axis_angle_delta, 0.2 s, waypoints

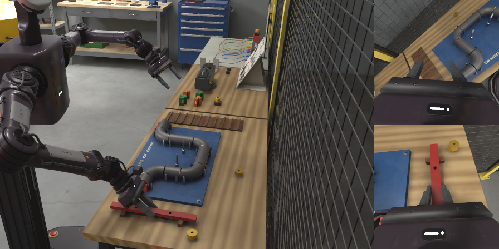R 474 -319 12, 68 -18 -71, -26 -97 0, 25. L 556 333 238, 66 -39 -64, -73 -54 -42, 67. Base. Camera 523 -1260 818, 6 89 -45, 100 -5 2

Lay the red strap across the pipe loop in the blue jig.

right position: 0.0 0.0 2.0; gripper: 0.0
left position: 0.0 0.0 0.0; rotation: 0.21 0.98 -0.02 0.1
base: 0.0 0.0 0.0
